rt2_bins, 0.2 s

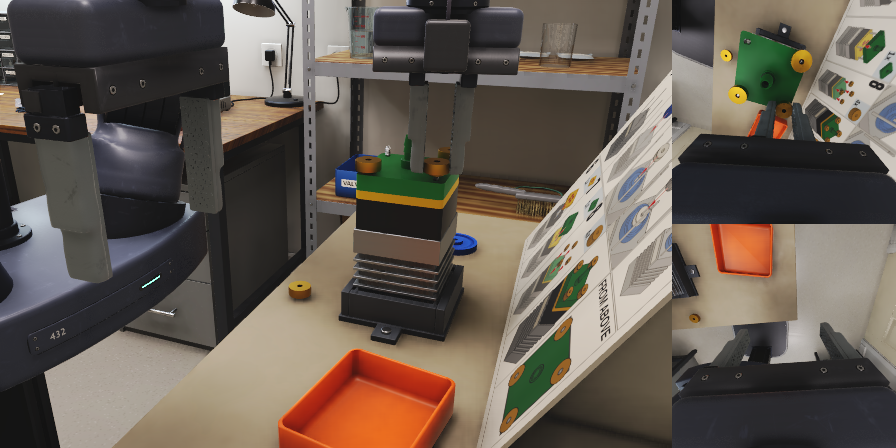R 452 -194 176, 0 0 -100, 10 -99 0, 96. L 544 47 167, 0 0 -100, 95 32 0, 21. Camera 691 -430 301, -42 83 -37, 89 46 0

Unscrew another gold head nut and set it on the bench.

0 128 128 128 128 128 128 32 128 128 129 128 126 144 255
